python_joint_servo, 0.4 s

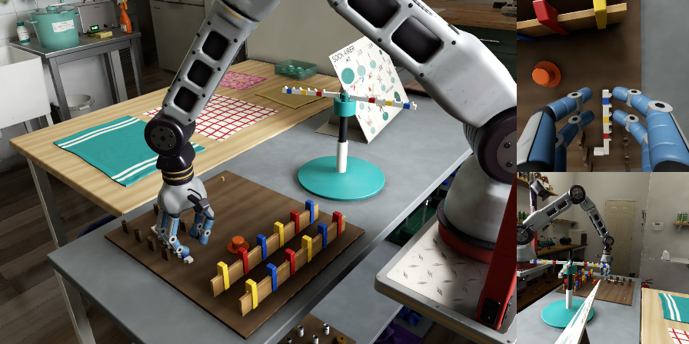R joints -32 45 102 0 34 -51, 703 298 924, -1 -1 -100, 11 99 -1, 26, tips 18 -21 146, 18 21 146, -18 22 146, -18 -21 147. Torso joints 511. Base. Camera 78 735 1499, 60 -63 -49, -74 -67 -4
arm.servo_j([-0.558, 0.777, 1.779, -0.004, 0.601, -0.899])
arm.gripper.move(0.026)
arm.move_thumb(0.018, -0.021, 0.146)
arm.move_index(0.018, 0.021, 0.146)
arm.move_middle(-0.018, 0.022, 0.146)
arm.move_ring(-0.018, -0.021, 0.147)
torso.move(0.511)
base.move(0.000, 0.000, 0.000)

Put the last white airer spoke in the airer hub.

arm.servo_j([-0.565, 0.785, 1.779, -0.001, 0.582, -0.889])
arm.gripper.move(0.027)
